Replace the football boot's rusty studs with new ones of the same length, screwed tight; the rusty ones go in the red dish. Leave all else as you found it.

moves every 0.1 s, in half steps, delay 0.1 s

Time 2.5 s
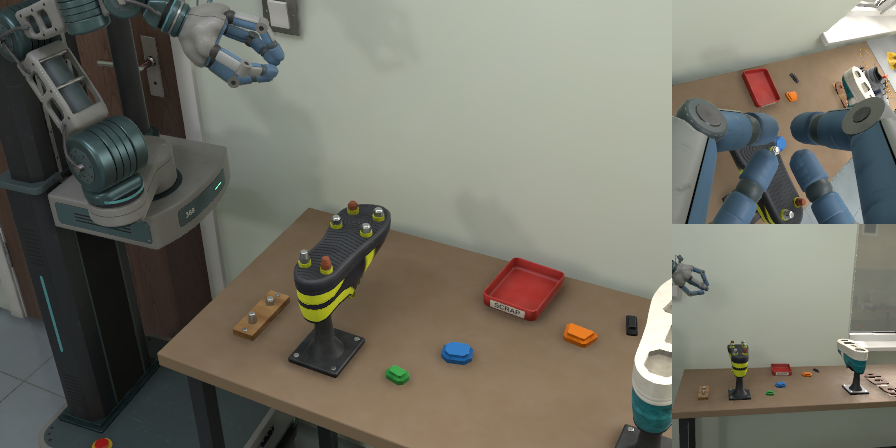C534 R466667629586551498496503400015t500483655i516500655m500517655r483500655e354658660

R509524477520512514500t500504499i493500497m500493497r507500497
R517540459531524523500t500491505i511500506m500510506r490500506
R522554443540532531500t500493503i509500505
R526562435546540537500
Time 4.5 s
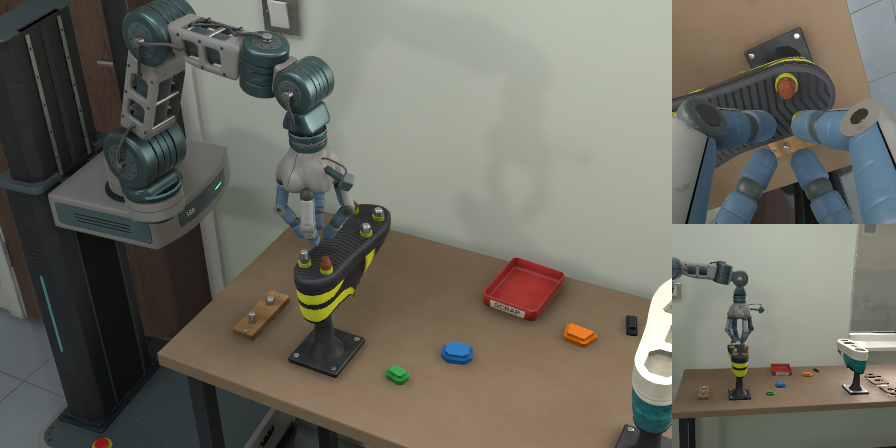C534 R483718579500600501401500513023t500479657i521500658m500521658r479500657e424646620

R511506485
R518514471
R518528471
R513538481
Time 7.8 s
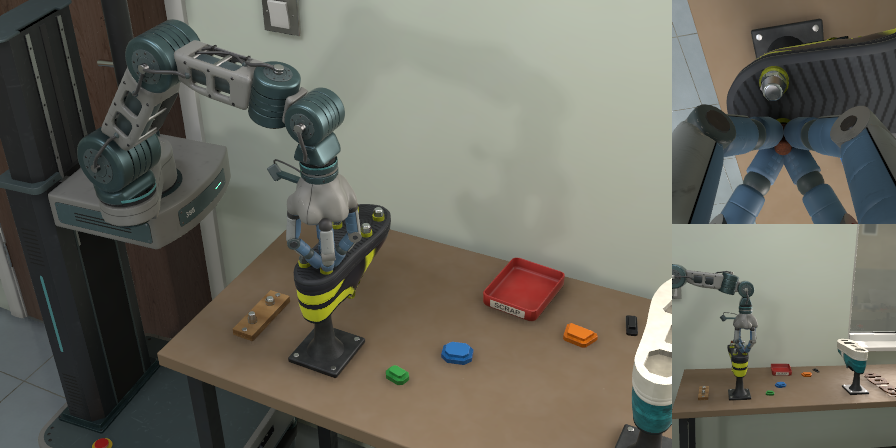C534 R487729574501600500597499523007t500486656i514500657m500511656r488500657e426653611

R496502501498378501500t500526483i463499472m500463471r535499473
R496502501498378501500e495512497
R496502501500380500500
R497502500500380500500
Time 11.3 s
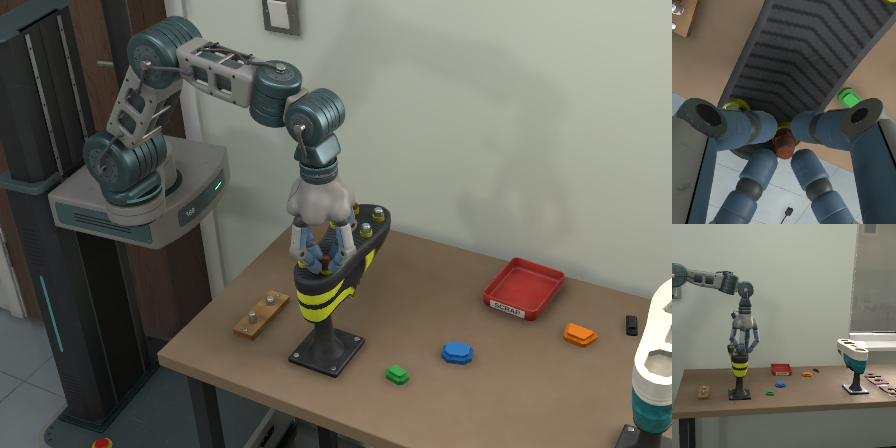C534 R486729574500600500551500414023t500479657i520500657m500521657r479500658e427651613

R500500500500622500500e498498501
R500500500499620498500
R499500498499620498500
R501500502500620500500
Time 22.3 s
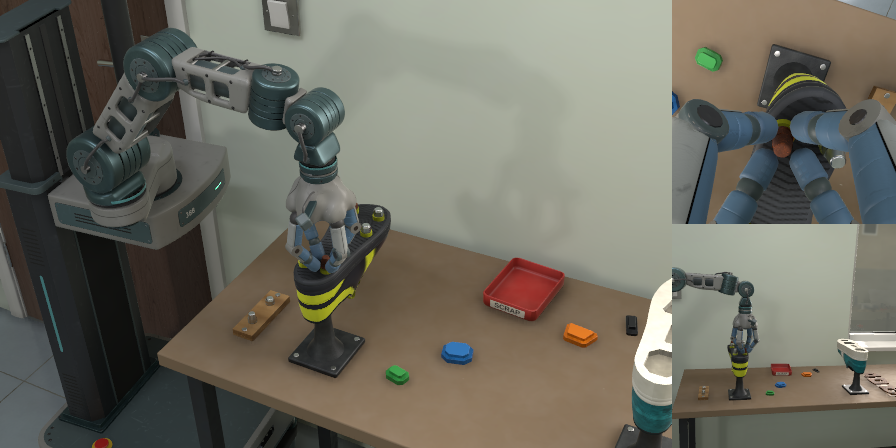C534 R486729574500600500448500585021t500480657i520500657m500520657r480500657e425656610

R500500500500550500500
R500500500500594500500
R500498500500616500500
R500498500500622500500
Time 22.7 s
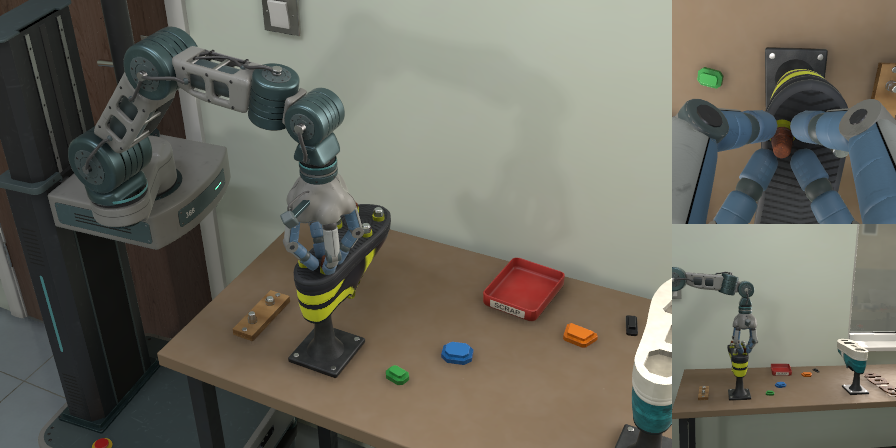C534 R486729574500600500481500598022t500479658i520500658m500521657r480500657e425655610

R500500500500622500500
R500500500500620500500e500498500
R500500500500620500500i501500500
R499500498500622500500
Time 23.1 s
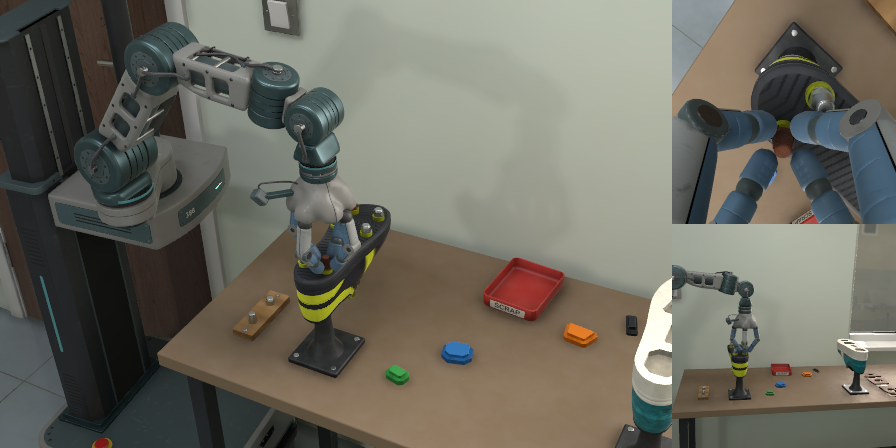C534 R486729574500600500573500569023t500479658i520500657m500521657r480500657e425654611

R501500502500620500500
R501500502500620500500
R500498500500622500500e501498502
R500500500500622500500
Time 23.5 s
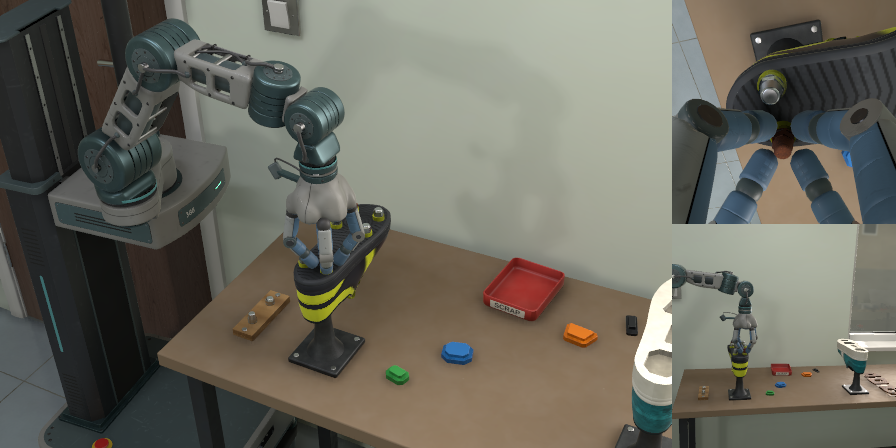C534 R487729574500600500599500486023t500479658i521500657m500521657r480500657e426652612

R499500498500620500500
R500500500500620500500
R500500500500620500500
R500500500502620499500
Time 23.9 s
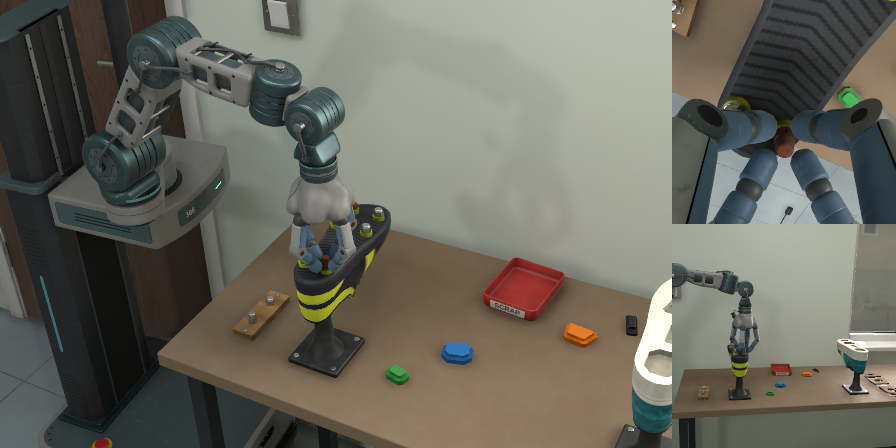C534 R486729574500600500551500414023t500479658i521500657m500521657r480500657e427651613

R500500500502620499500e498498501
R500500500500620500500
R500500500500622500500
R501500502500622500500
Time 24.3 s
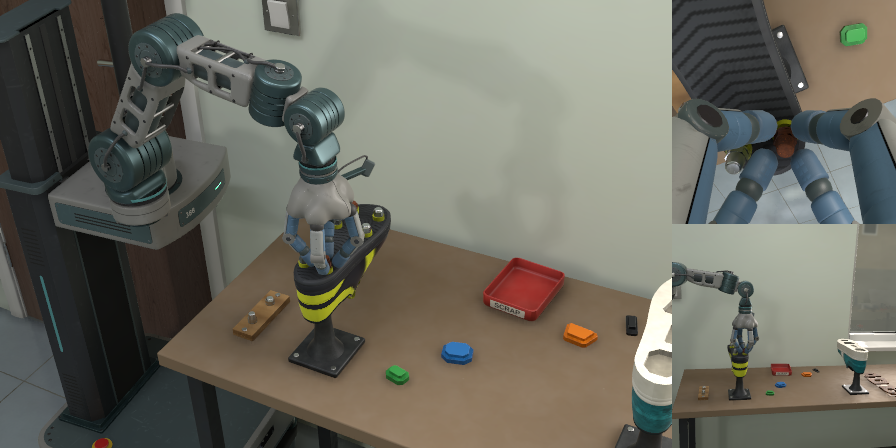C534 R486729574500600500475500403023t500479658i521500657m500521657r480500657e427651613

R498500501500620500500e501496504
R500498500500620500500t500505500i495500500m500495500r504500501
R499498498500622500500
R501500502500612500500t500506500r504500500
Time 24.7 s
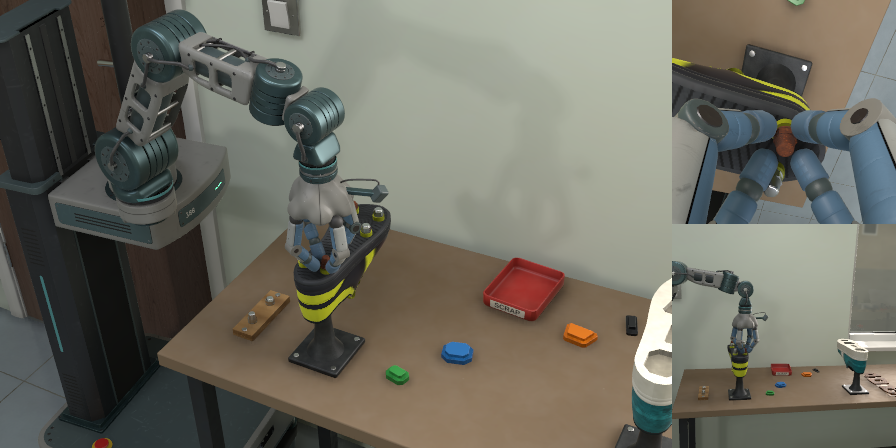C534 R486729574500600500409500459021t500480658i520500657m500520657r480500657e428650614

R501500502498570501500t500501500i495500500m500495500r506500500
R497500500498518501500i499500500m500495500r506500500
R497502500500454500500m500498500
R500502500500406500500t500512495i485500492m500487493r514500492e491506489
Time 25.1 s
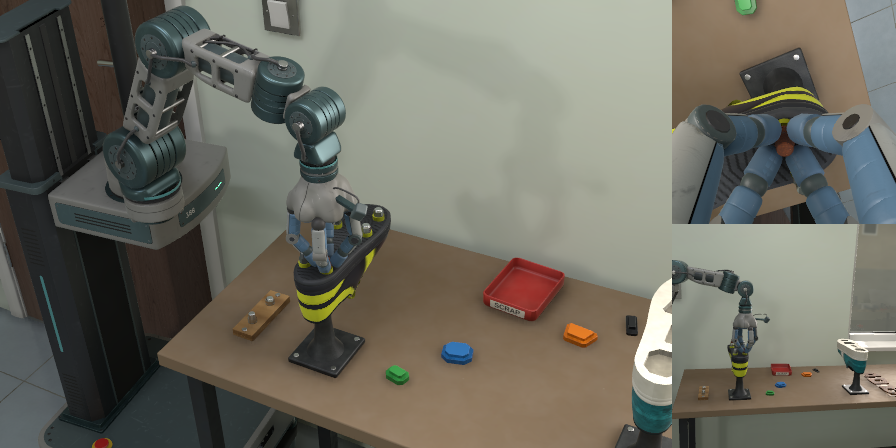C534 R486729574500600500400500505013t500483658i517500658m500515658r485500659e429649616

R500502500500384500500t500522488i470500481m500473482r527500481
R500502500500378500500t500528482i461500470m500463471r537500470
R500502500500378500500r535500471
R500500500500378500500r534500472
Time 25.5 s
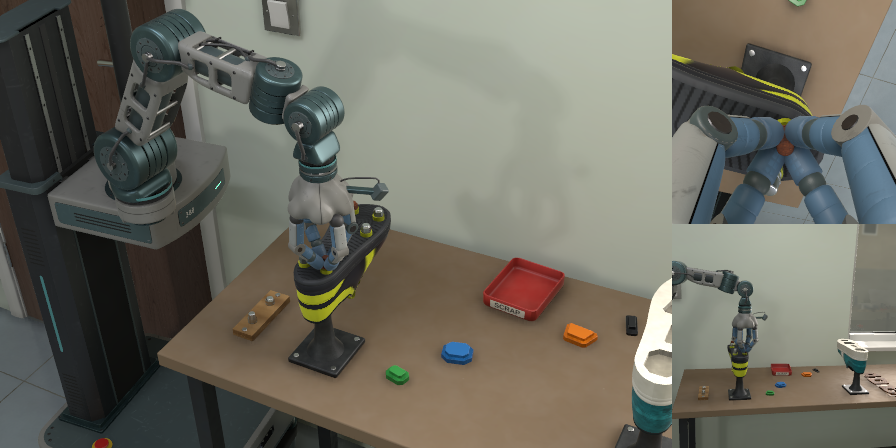C534 R486729574500600500430500429007t500487656i514500657m500513657r488500657e427650614

R500500500501378502500t500524484
R500500500501378502500e495510491
R501500502500380500500
R501500502500380500500
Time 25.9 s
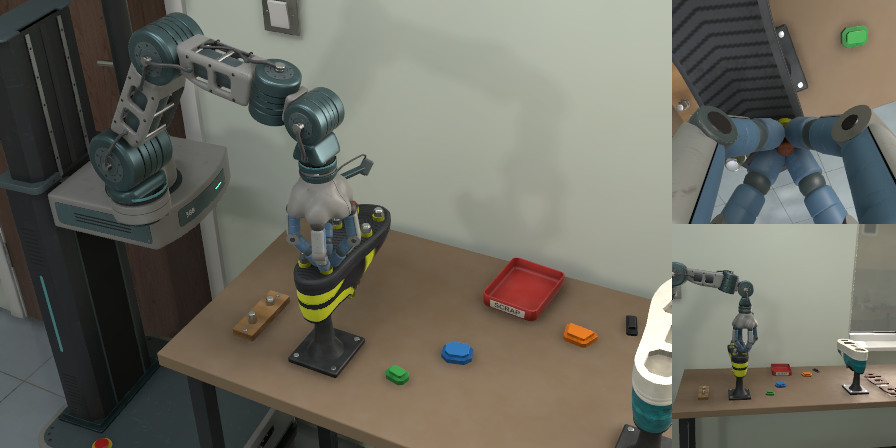C534 R486729574500600500501500400007t500487656i514500657m500513657r488500657e427651613

R501500502500378500500
R500500503500378500500
R500500503500378500500
R500500503500380500500
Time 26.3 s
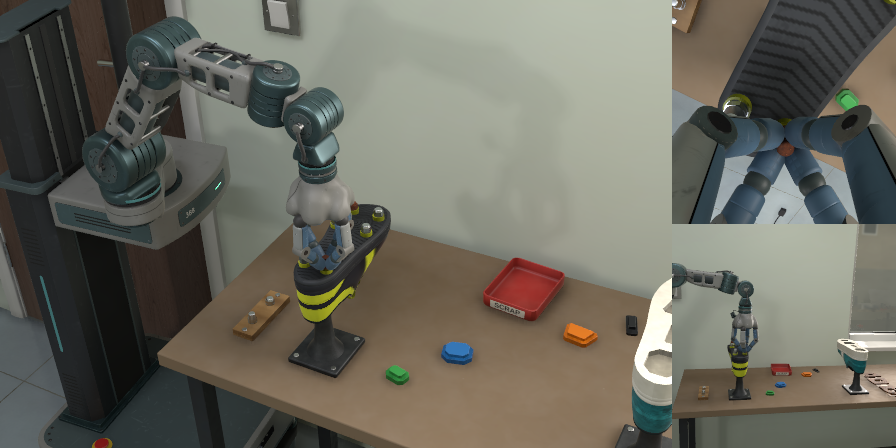C534 R486729574500600500579500438007t500487656i514500657m500513657r488500656e426652612

R500500503500380500500e495510494
R498500504498378501500
R498500504500378500500
R498500504500380500500i463500472m501464471
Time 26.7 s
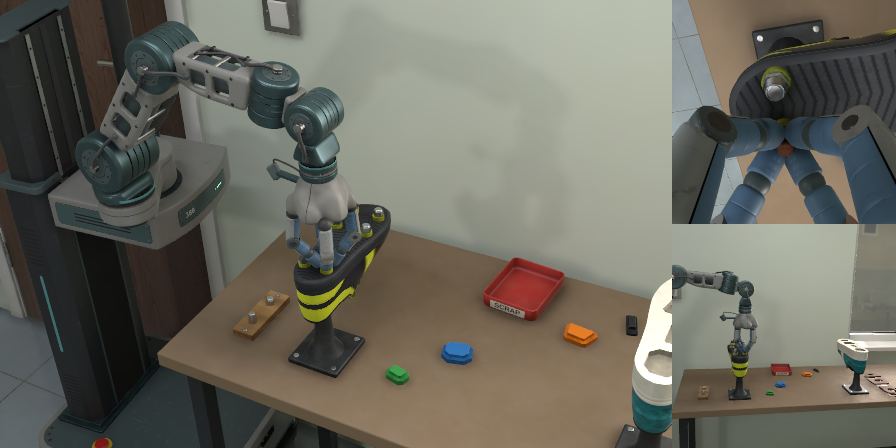C534 R487729573500600500597500523007t500487656i514500657m500513657r488500657e425654611

R498500504500378500500
R498500504500378500500
R497500503500380500500
R497500503500380500500e495508497
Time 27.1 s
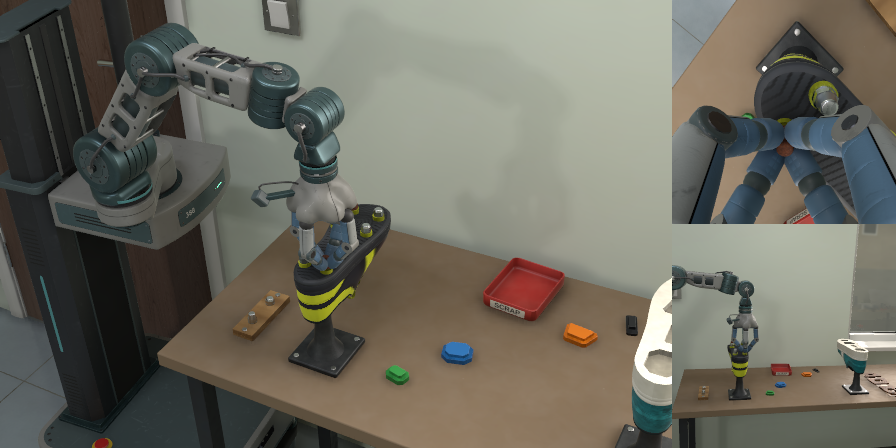C534 R487729574500600500543500590007t500487656i514500657m500513657r488500657e425654611

R497500503498378501500
R497500503500386500500t500518489i471500480m501472480r527500480
R496500501500430500500t500506497i489500495m500490495r510500495
R497500500500474500500t500499500i501500500m500501500r499500500
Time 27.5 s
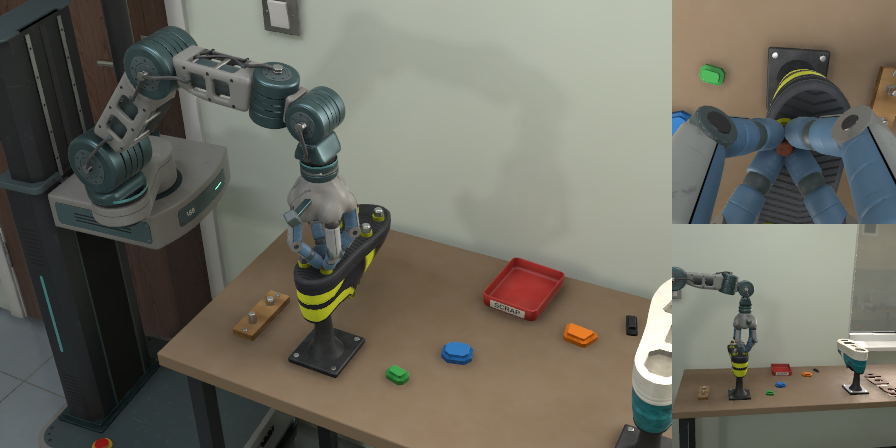C534 R487729574500600500452500588007t500487656i514500657m500513657r488500657e425655610

Rt500497500i503500500m500503500r497500500
R497502500t500496500i505500500m500505500r496500500
Ri503500499r497500499
hold
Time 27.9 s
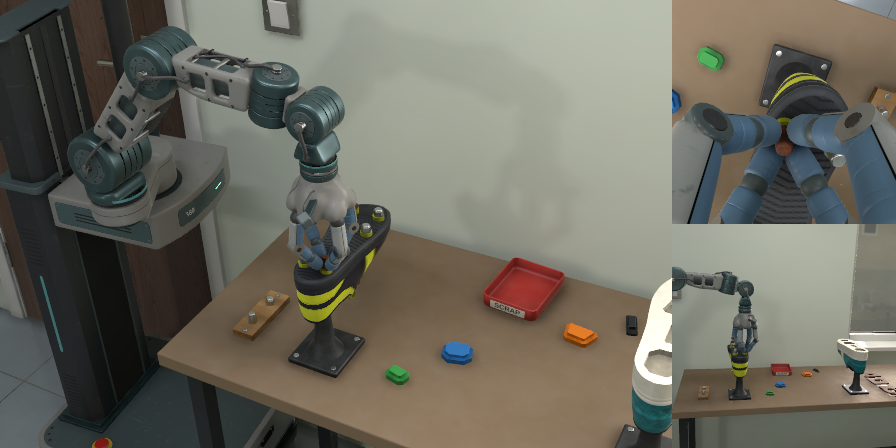C534 R486729574500600500447500585015t500483657i518500657m500517657r484500657e424655610

Rt500499500r498500500
Rr499500500
Rr498500500
Rt500499500m500501500r498500500
Ri501500501m500502501r498500501
Rt500498501r498500501
R500500500500508500500i502500501
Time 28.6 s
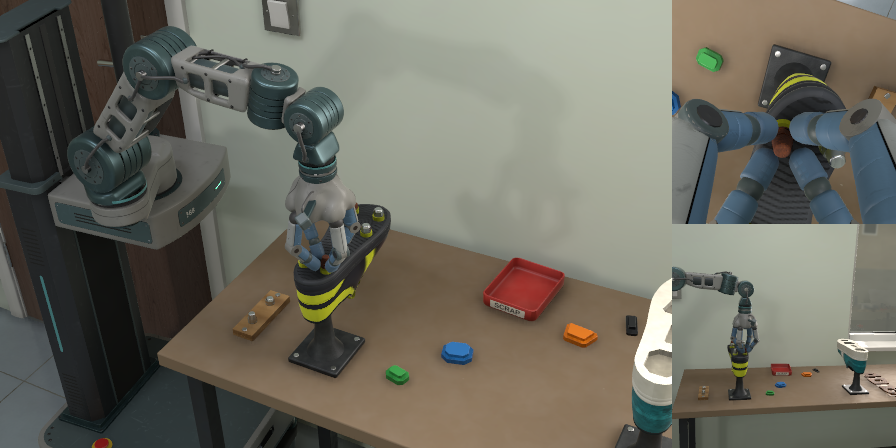C534 R486729574500600500448500585021t500480657i520500657m500520657r480500657e424655610

R500500500500550500500m500501500
R500500500500594500500
R500500500500616500500e500500500
R500500500500620500500
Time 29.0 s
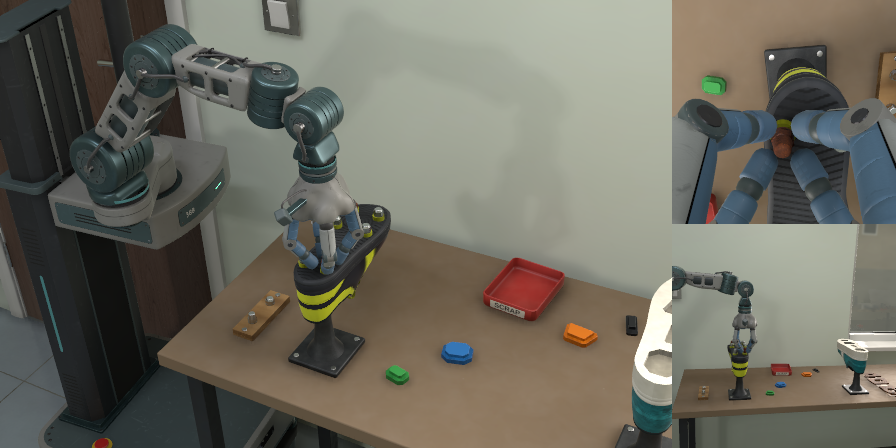C534 R486729574500600500503500600023t500479658i521500657m500521658r480500657e425655611

R500500500500622500500
R501500502500622500500
R500500503503620500500
R498500501502620499500
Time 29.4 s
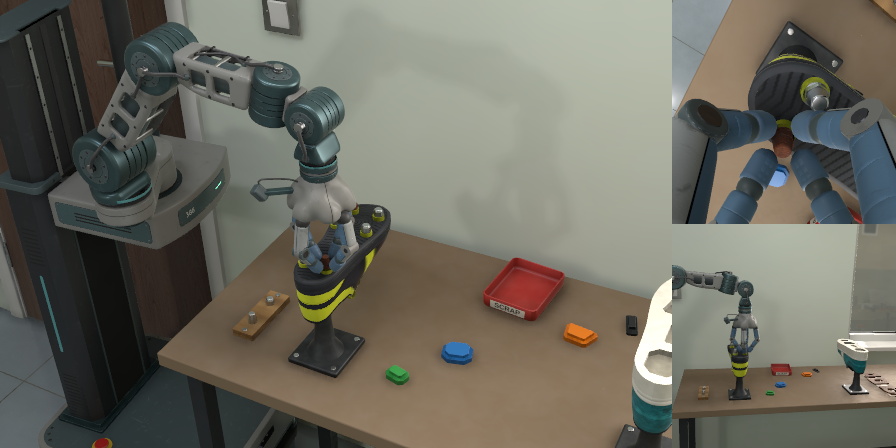C534 R486729574500600500580500560023t500479658i521500657m500521658r480500657e425654611

R499500498500620500500
R502500499500620500500e503500500
R500500500500622500500
R498500501500622500500
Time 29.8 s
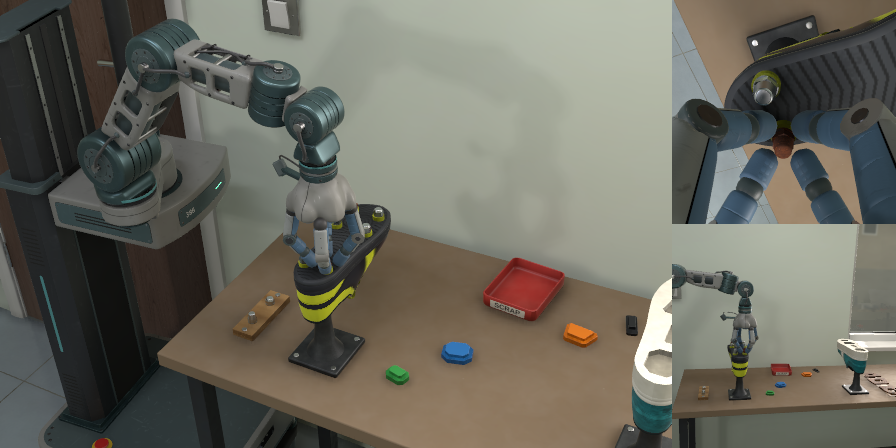C534 R487729574500600500599500486023t500479658i521500657m500521658r480500657e425653612

R500498500500620500500
R501500502500620500500
R500500500502620499500
R500500500502620499500e500498500
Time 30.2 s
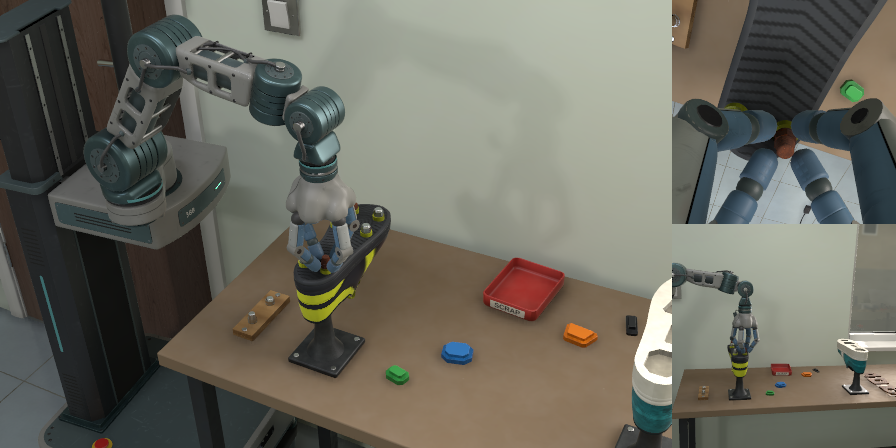C534 R486729574500600500551500414023t500479658i521500657m500521658r480500657e426651613

R500500500500620500500
R499500498500622500500
R500500500500622500500
R500500500500620500500
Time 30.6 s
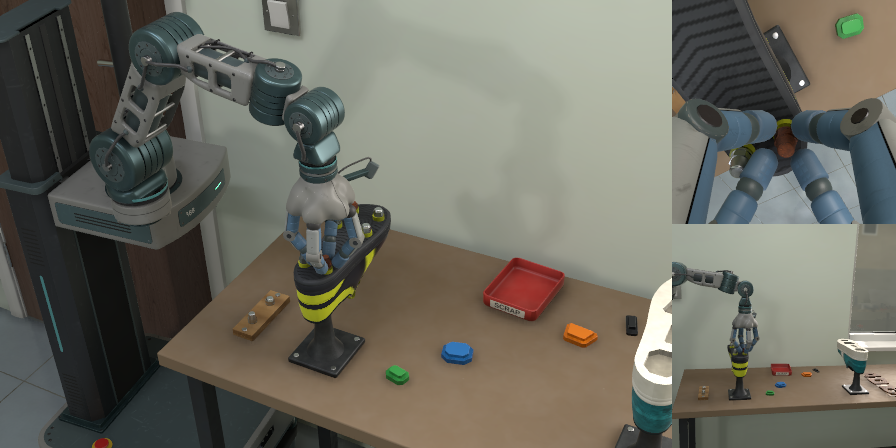C534 R486729574500600500464500407023t500479658i521500657m500521658r480500657e427651613

R500500500500620500500r499500500e501498502
R500500500500620500500t500505500i495500500m500495500r505500500
R499500498500620500500
R501502502500612500500t500506500i495500500m500495500
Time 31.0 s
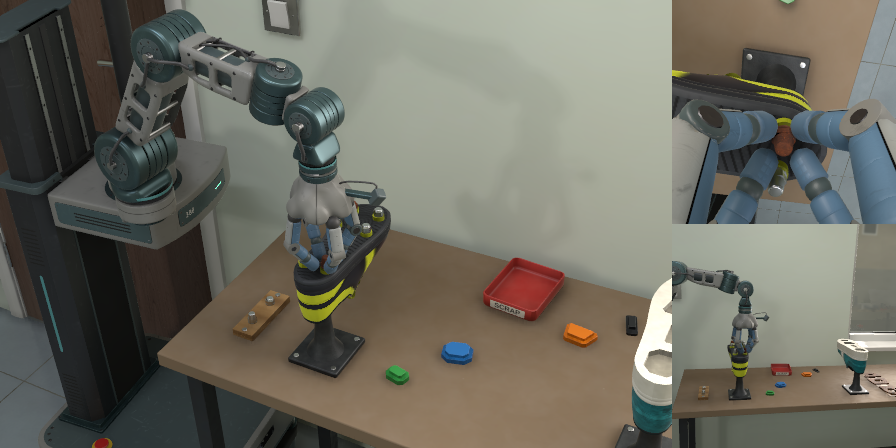C534 R486729574500600500405500469019t500481658i519500657m500519658r481500658e428650614

R501500502500572500500t500500499i495500500m500495500r505500500
R497500500500518500500i499500500m500499500r505500500
R497500500500454500500t500503499i498500499m500498499r502500499
R500502500500406500500t500513495i483500491m500484491r516500491
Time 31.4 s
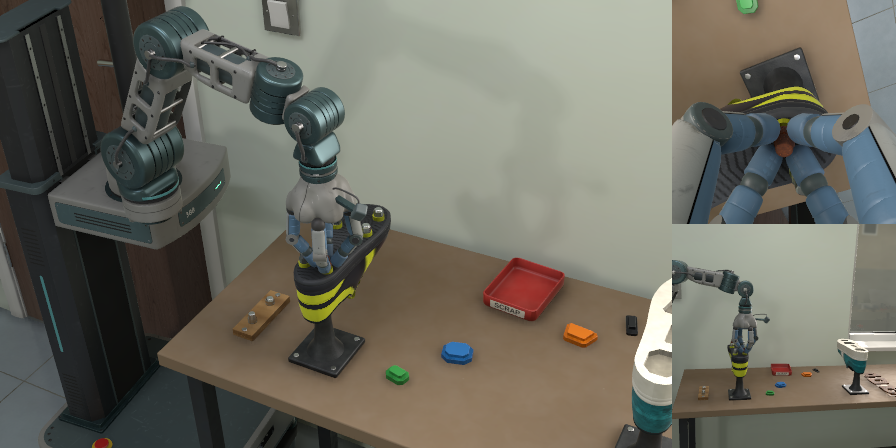C534 R486729574500600500400500505015t500482657i517500658m500516658r485500658e429649615

R500502500500384500500t500523488i469500479m500470479r529500479e492508491
R500500500500380500500t500527482i461500470m500461470r537500470
R500500500500378500500r536500472
R500500500500378500500t500525484i463500472m500464472r535500473
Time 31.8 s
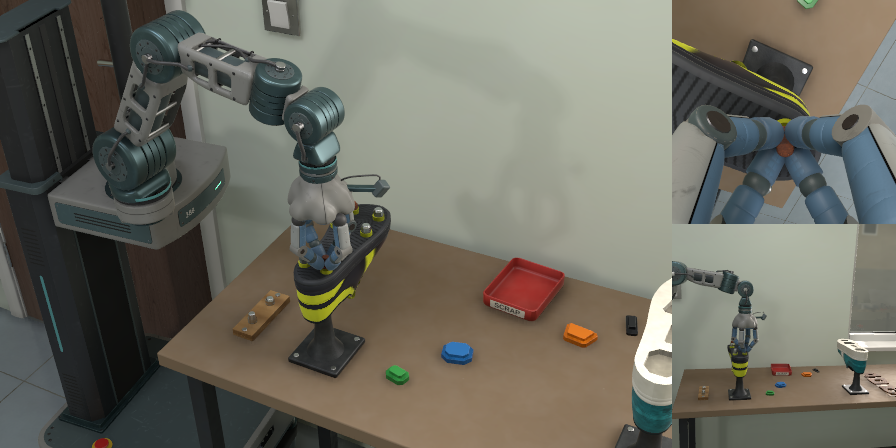C534 R486729574500600500438500421008t500487656i514500657m500513656r488500656e428650614

R500500500500378500500r534500473
R500502500500380500500
R500502500500380500500
R501500502500378500500e493510492
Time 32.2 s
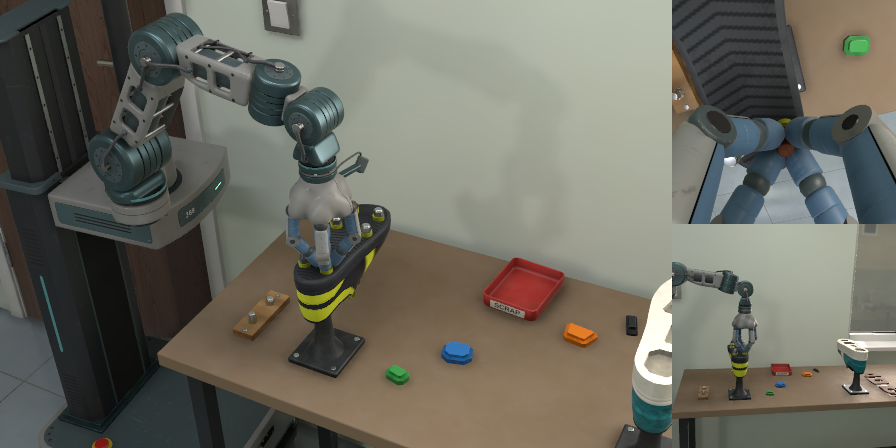C534 R486729574500600500523500403007t500487656i514500657m500513656r488500656e427651613

R501500502500378500500
R501500502500380500500
R500498503498380501500
R500498503500378500500
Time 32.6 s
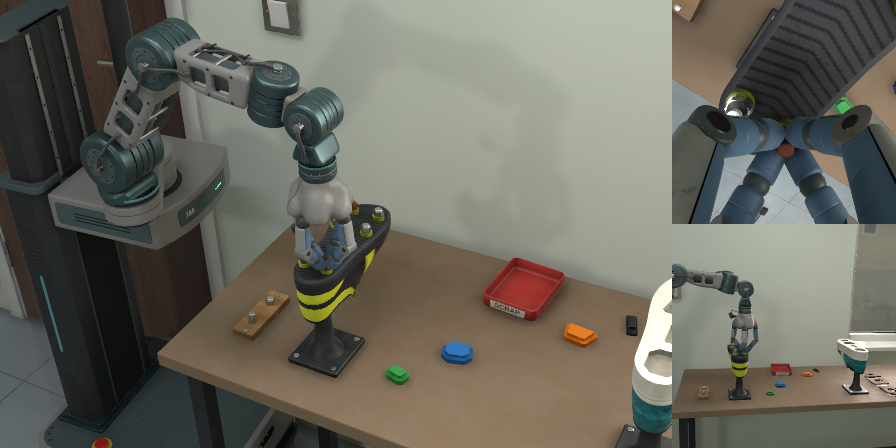C534 R486729574500600500585500447007t500487656i514500657m500513656r488500656e426652612

R500496503500378500500
R500496503500380500500
R498496504500380500500i463501471r534501473e495508497
R498496504500378500500i463501472r534501474
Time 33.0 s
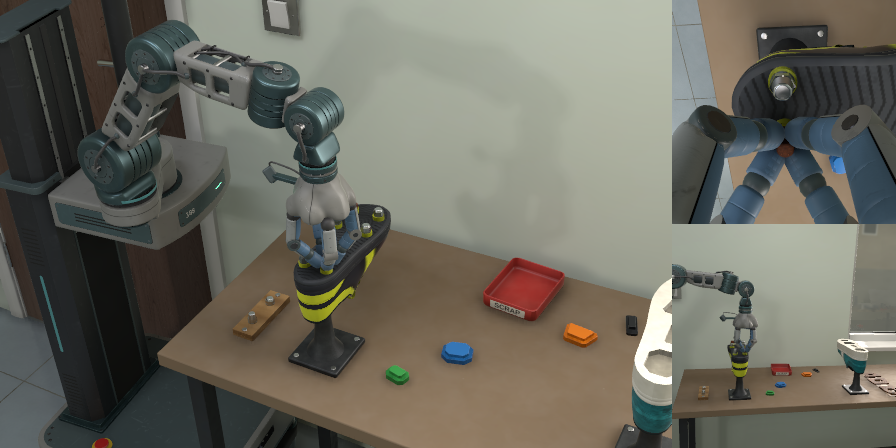C534 R487729574500600500594500533007t500487656i514500657m500513656r488500656e426653611

R498496504500378500500i464501472r534501474
R498496504500380500500i464501472r534501474
R497496503500380500500t500524484i464501472r534501474
R497496503500378500500i464501472r534501474
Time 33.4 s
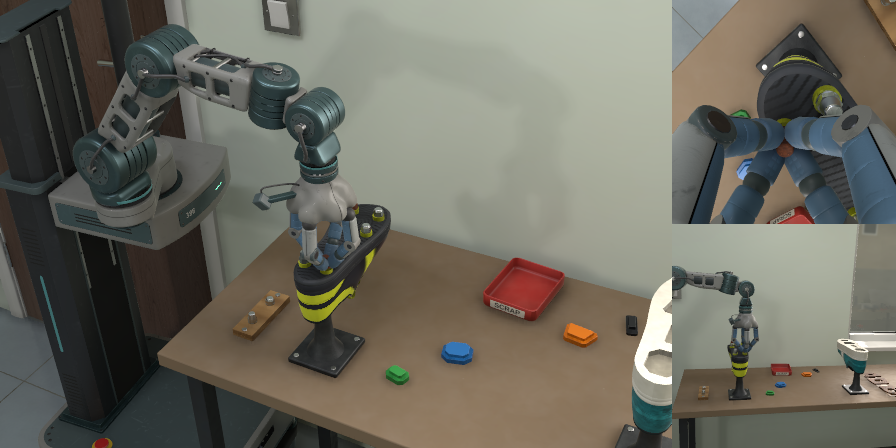C534 R487729574500600500533500594007t500487656i514500657m500513656r488500656e425655611

R497496503500378500500i464502472r534502474
R497496503500388500500i463502472r534502474e493508498
R497496503500430500500i463502472r534502474
R497496500500474500500i463502472r534502474
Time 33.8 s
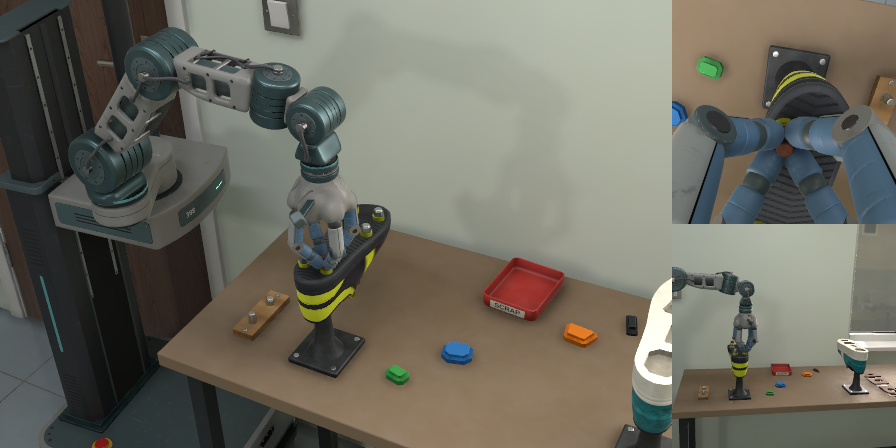C534 R487728574500600500449500586007t500487656i514500657m500513656r488500656e425656610

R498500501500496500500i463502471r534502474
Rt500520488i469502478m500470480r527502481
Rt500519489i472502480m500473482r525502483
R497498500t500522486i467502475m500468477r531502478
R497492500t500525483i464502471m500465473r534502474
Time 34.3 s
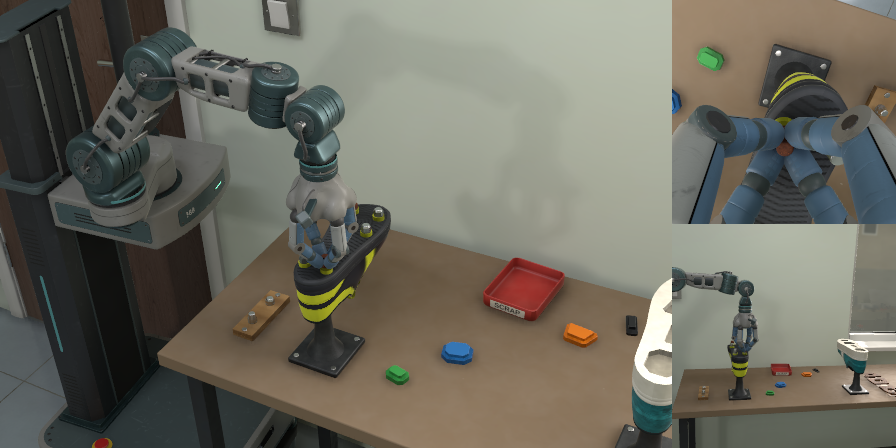C534 R487728574500600500448500585007t500487656i514500657m500513656r488500656e424656610

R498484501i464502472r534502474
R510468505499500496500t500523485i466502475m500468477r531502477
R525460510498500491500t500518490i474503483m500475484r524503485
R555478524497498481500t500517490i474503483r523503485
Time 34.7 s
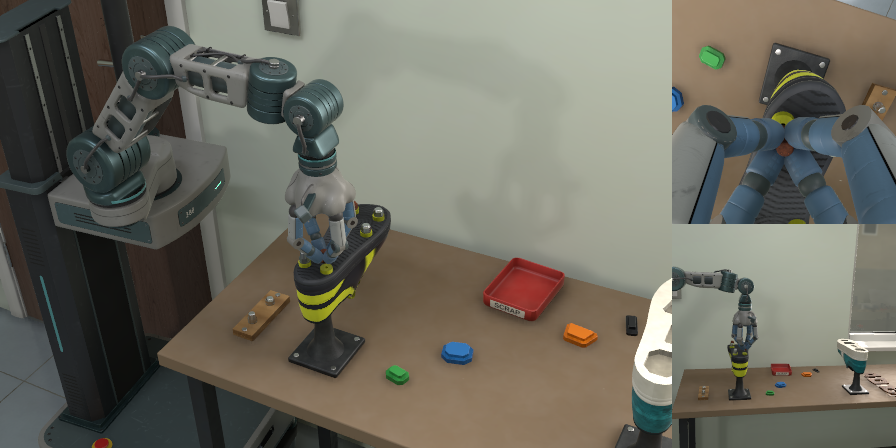C534 R487725574501600500448501585006t500488655i513500656m500512656r488500656e424655611

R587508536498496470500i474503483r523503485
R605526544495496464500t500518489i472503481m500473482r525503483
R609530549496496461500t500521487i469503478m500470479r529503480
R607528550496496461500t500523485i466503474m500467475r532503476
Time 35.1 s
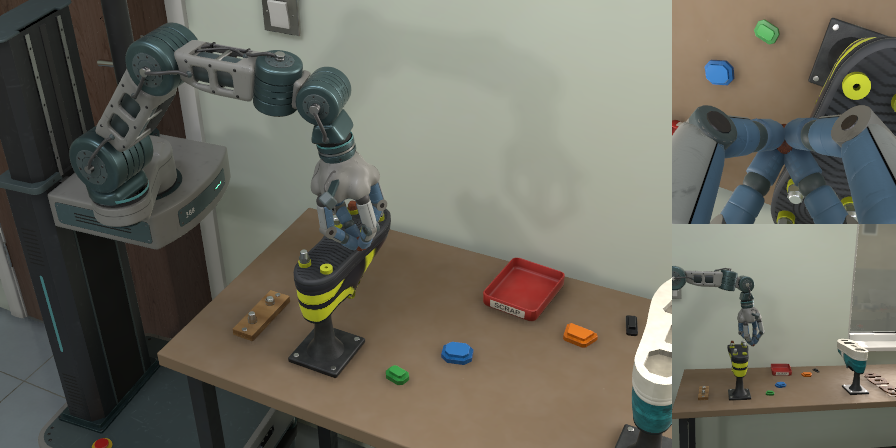C534 R504724581519598497447513584006t500488656i513500656m500512656r488500656e426655613

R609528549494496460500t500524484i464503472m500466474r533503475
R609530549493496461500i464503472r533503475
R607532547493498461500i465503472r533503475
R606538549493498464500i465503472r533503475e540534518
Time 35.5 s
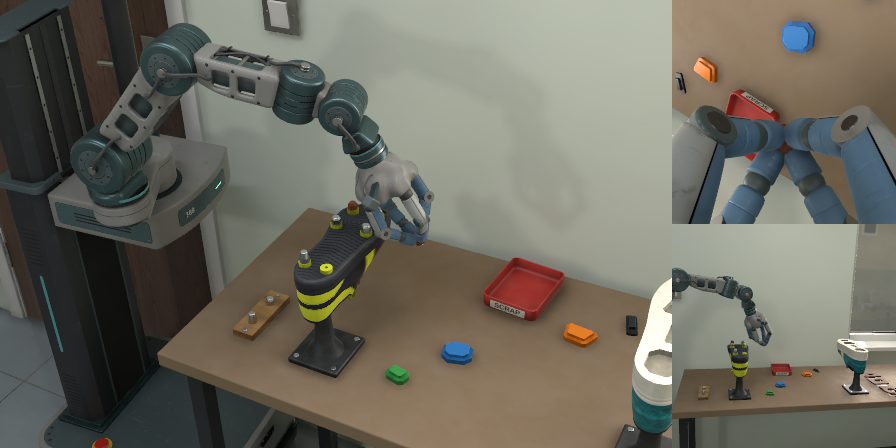C534 R527730591545589495451530582006t500488655i513500656m500512656r488500656e431657616

R603544548494496468500i465503472r533503475
R599552550495496473500i465503473r533503475
R594560551496498477500i465503473r533503475
R588570553496498483500i465503472m500465473r533503475
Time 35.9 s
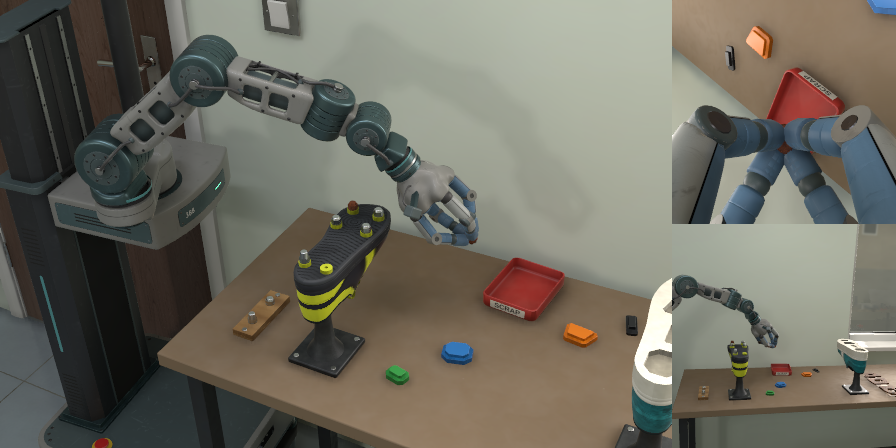C534 R553741603565575493458544579006t500488655i513500656m500512656r488500656e445668621

R583576553494498487500i465503472r533503475
R573578548495498494500i465503472r533503475
R562574544496498498500i465503472r533503475
R544560533497498500500i465503472r533503475
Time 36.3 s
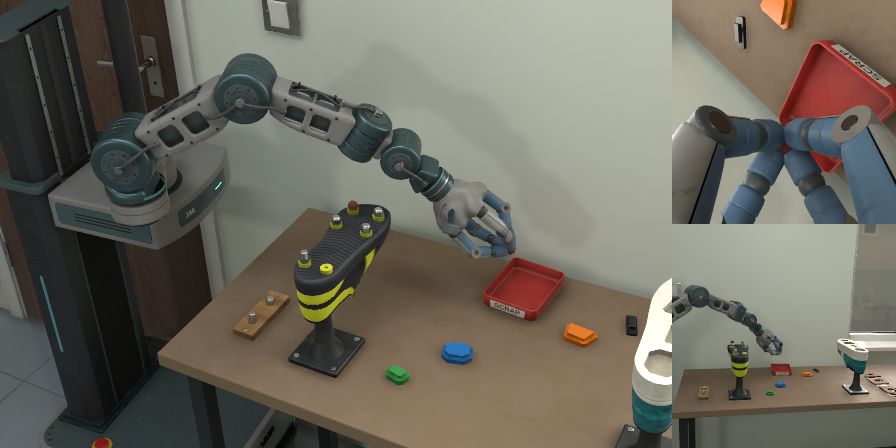C534 R568754612570571492459549577005t500488655i513500656m500512656r488500656e457677625

R528546523i465503472r533503475e533542514
R515524511i465503472r533503475
Rt500519488i471503479m500471480r527503482
Rt500517490i474504483m500475484r523504485
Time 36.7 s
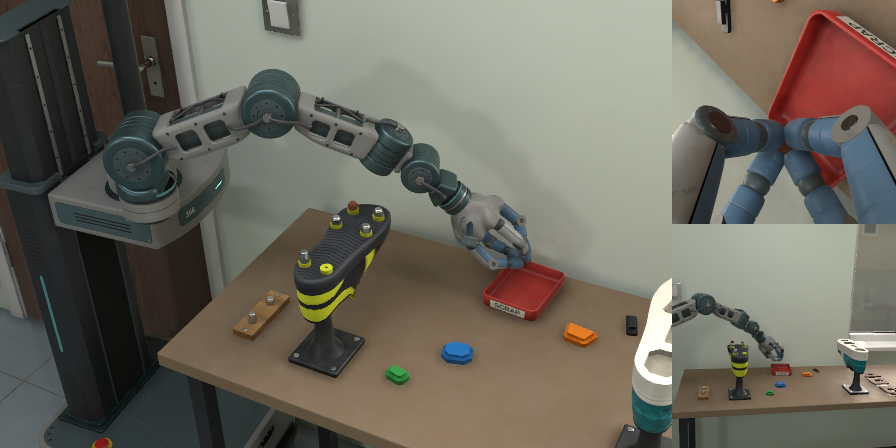C534 R575764618570571492458550576005t500488655i513500656m500512656r488500656e465685628

Ri474504483r523504485
R502502499500500503500i474504483r523504485
R514512498502500514500i474504483r523504485
R530524498502500527500i474504483m499474483r523504485
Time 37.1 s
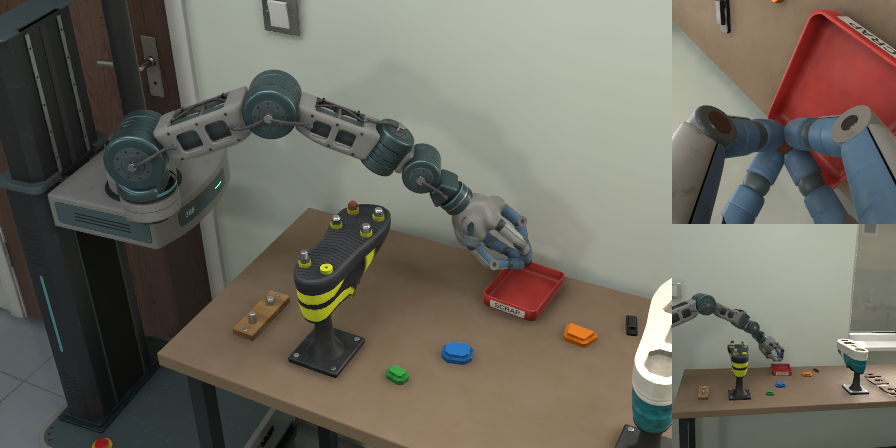C534 R575765618569572492458549576006t500488656i513500656m500513656r488500656e465685628

R538538498503500534500i474504483r523504485
R534546500503500531500i474504483r523504485
R520548499501500520500i474504483r523504485
R507542499501500507500t500513493i480503488m500480488r518503490
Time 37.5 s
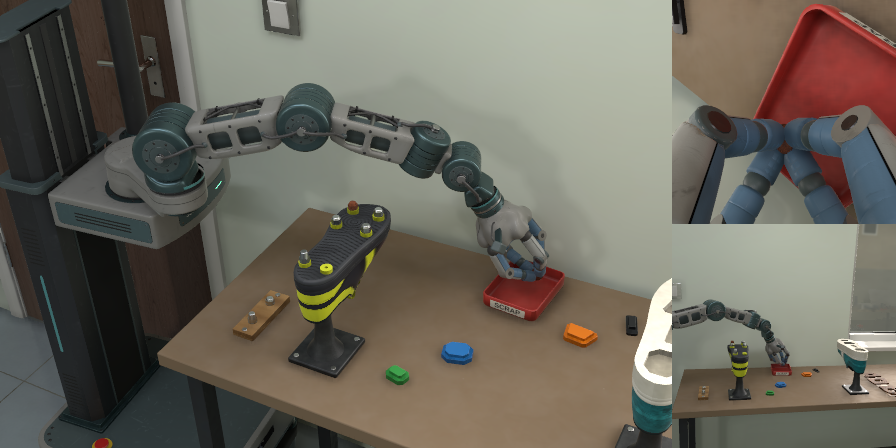C534 R582773617551586494448536577006t500488656i513500656m500513656r488500656e479693630

R500524497t500505498i493501497m500493497r506501497
Rt500499500i501500500m500501500r499500500
R500500500t500497500i503500500m500503500r497500500
Rt500495499i505500499m500505499r495500499
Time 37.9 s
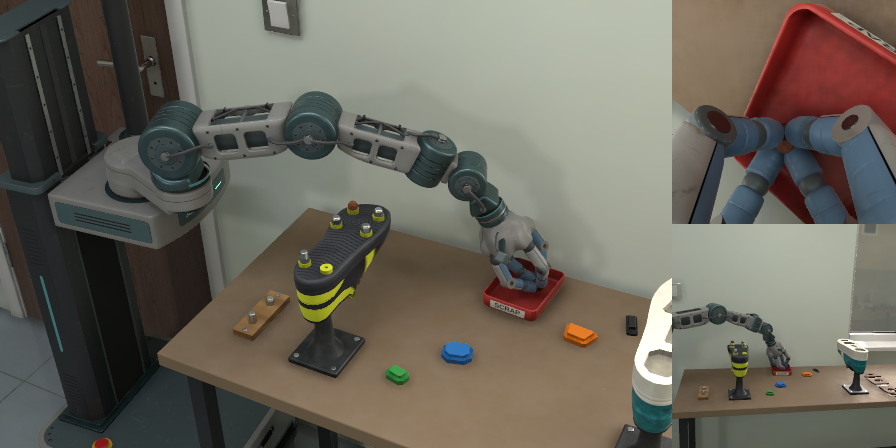C534 R582778617550587494447535577009t500486656i515500657m500514657r486500657e482698631

Rt500489500i510500500m500511500r488500500
Rt500490501
Rm500507501r492500501
Rt500498501
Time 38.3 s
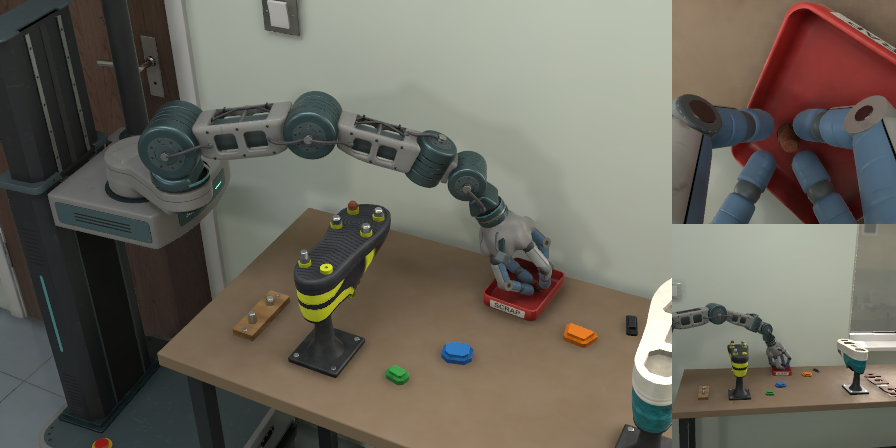C534 R582778617550586494447536577029t500476656i524500657m500524657r476500657e482698631

hold
hold
hold
hold
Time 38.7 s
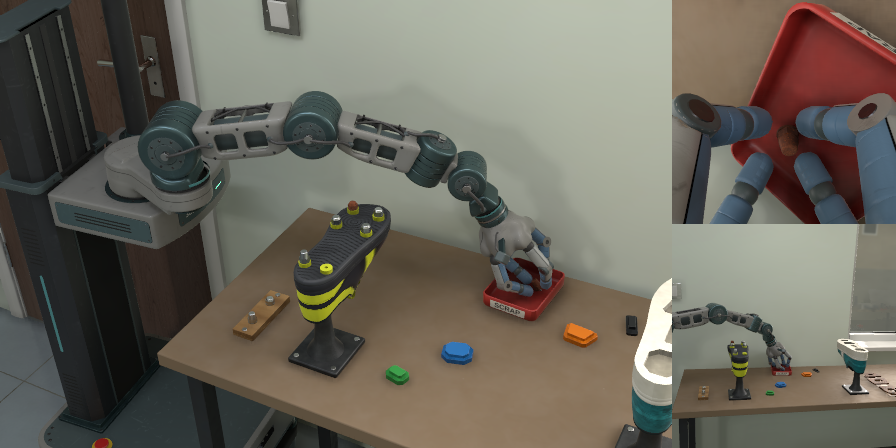C534 R582778617550586494447536577031t500475657i525500657m500525657r475500657e482698631

R500496500
R497472500
R492444499
R466420495500504494500
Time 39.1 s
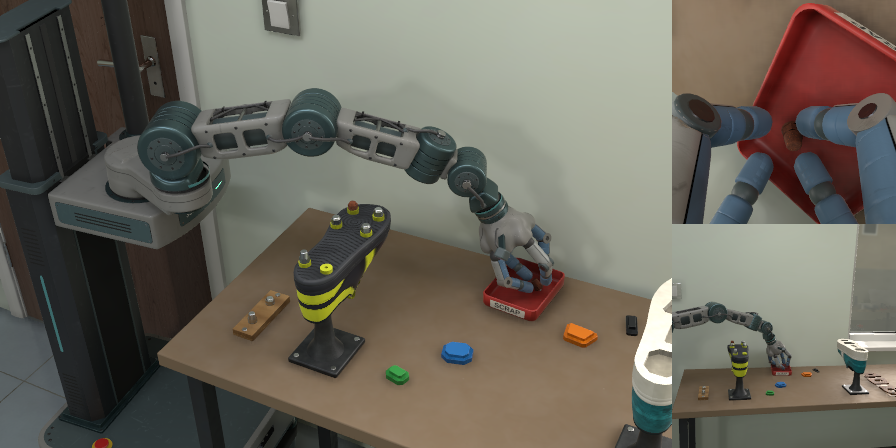C534 R582772617550586494447536577031t500475657i526500657m500525657r475500657e481694631

R441412490499506487500t500504500i496500500m500496500r504500500e422420483
R420408487500506484500e399418481
R412414487498506483500
R410416488500506482500t500505498i491500497m500491497r509500497
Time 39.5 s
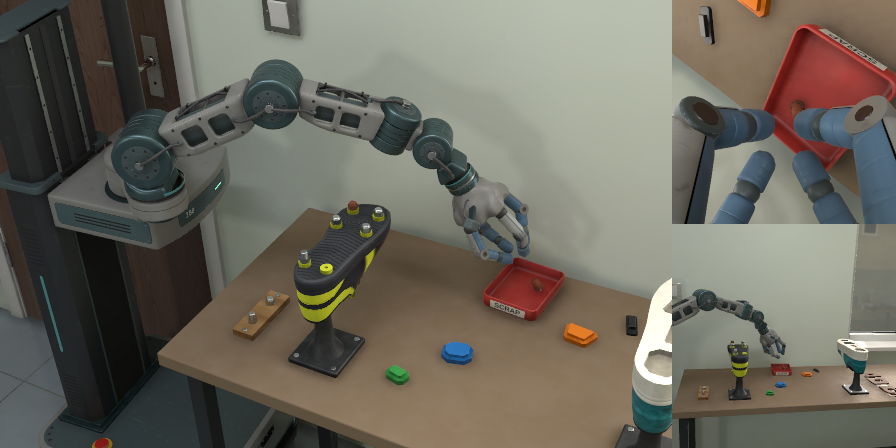C534 R567753615559580491456542579024t500478657i522500657m500522657r478500657e461676628

R407416488500506482500t500499500i499500500m500500501r501500500
R407416488500508482500t500506497i491500496m500491496r509500496
R409418486500508482500t500498501i503500501m500503501r497500501
R406422486501506483500t500503499i495500498m500495498r505500498
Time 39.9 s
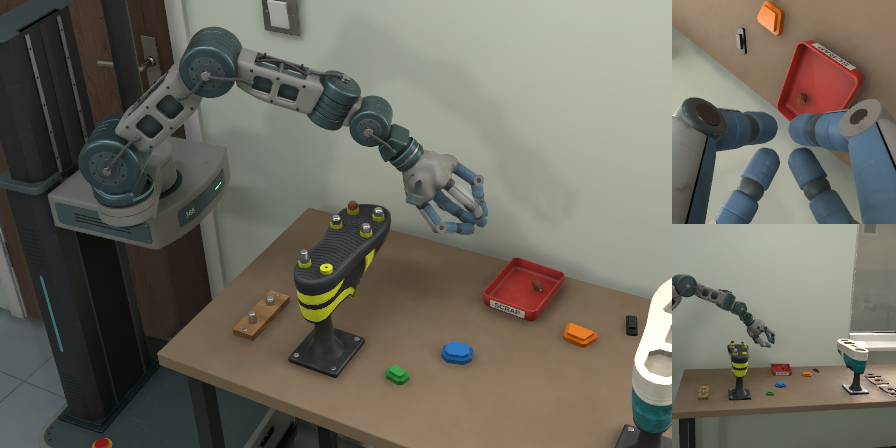C534 R547735612570570487467548581015t500482655i516500655m500516655r484500655e436660627

R400426486502506487500t500497502i505500502m500505502r495500502
R396436487504506489500i504500502m500504502r496500502
R392446488505506493500
R385458489506506498500
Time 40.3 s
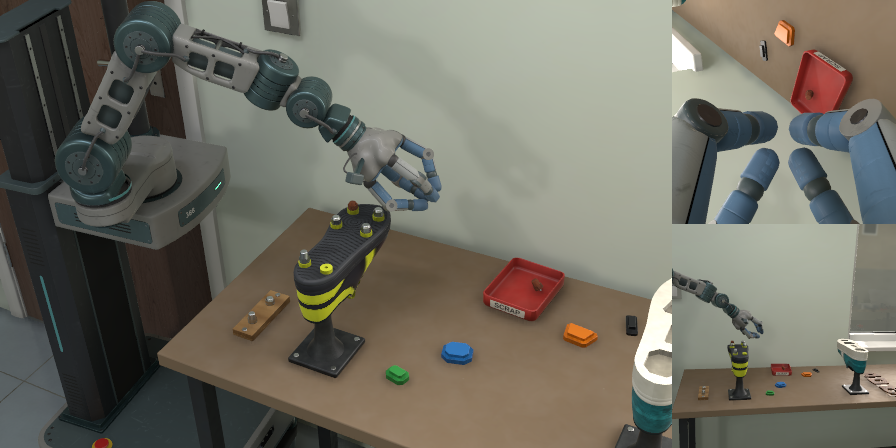C534 R525720609575564484475549583022t500479657i520500657m500520657r480500657e410649629

R380470487507506502500
R379486489508504506500
R377500490509504511500
R380516493510506518500
